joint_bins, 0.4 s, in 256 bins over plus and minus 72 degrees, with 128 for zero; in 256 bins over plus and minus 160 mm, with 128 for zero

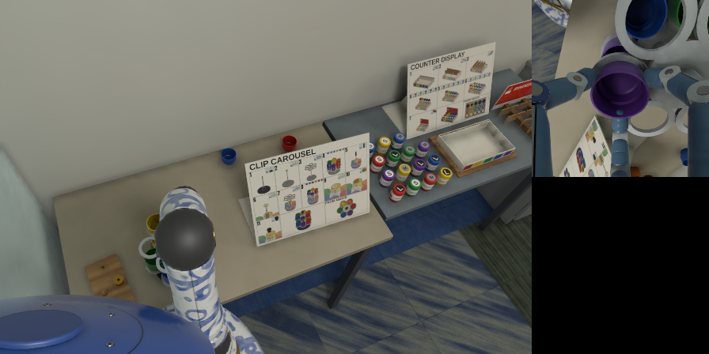R joints 2 6 -8 139 2 36 -7, 343 -51 182, 0 0 -100, 100 -9 0, 49, tips 0 -33 146, 28 16 146, -29 16 146. Torso joints 582. Base. Camera -193 41 1298, 51 -28 -82, -39 -92 7

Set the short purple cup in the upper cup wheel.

128 128 128 128 128 128 129 93 128 120 130 138 133 131 118 134 131 128 128 128 128
